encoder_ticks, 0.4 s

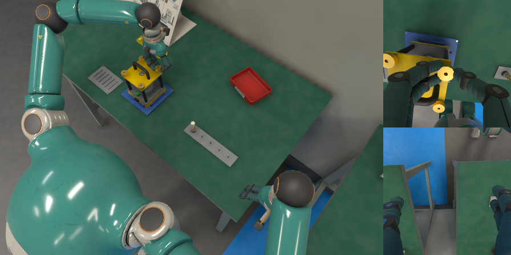R joints 115 127 -55 119 122 -108 -62, 322 -427 203, 1 1 -100, 0 100 1, 126, tips 0 -75 146, 12 74 147, -12 74 147. L joints 150 68 -98 98 -61 90 -28, 512 160 165, -1 0 -100, 9 -100 0, 14, tips 0 16 145, 12 -15 147, -12 -15 147. Torso joints 322. Base. Camera 97 -376 968, 33 31 -89, 65 -76 -2
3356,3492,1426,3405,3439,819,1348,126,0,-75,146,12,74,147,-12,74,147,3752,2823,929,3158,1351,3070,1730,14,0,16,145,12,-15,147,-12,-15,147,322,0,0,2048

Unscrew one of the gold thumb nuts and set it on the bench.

3356,3492,1427,3405,3439,818,1348,126,0,-75,146,12,74,147,-12,74,147,3765,2794,937,3105,1365,3096,1697,0,0,7,142,12,-7,144,-12,-8,144,322,0,0,2048
